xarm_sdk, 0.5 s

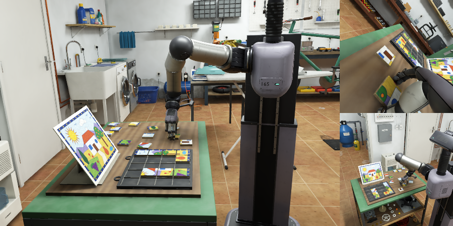R 199 -399 826, 0 0 -100, 99 13 0, 63, tips 13 1 105, 20 77 105, 5 77 105, -8 34 55. Base. Camera 1337 -6 1266, -91 -32 -27, -33 94 -4
arm.set_servo_cartesian([198.7, -398.6, 825.9, 179.8, -0.1, 97.2])
arm.set_gripper_position(665)
arm.move_thumb(12.9, 1.1, 104.6)
arm.move_index(20.0, 76.7, 105.4)
arm.move_middle(5.3, 76.8, 105.4)
arm.move_ring(-8.0, 34.2, 54.9)
base.move(0.0, 0.0, 0.0)

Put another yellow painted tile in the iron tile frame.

arm.set_servo_cartesian([199.3, -398.2, 824.8, 179.8, 0.0, 97.2])
arm.set_gripper_position(449)
arm.move_thumb(12.9, 10.6, 104.6)
arm.move_index(20.0, 67.2, 105.4)
arm.move_middle(5.4, 67.3, 105.4)
arm.move_ring(-8.0, 34.2, 55.0)
